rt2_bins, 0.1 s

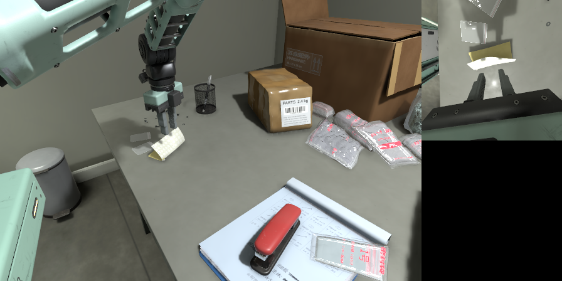R 544 336 84, 0 0 -100, 79 61 0, 30. Camera 413 -332 443, 31 79 -52, 92 -39 -5

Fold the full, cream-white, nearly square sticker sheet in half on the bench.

0 128 128 127 128 128 128 185
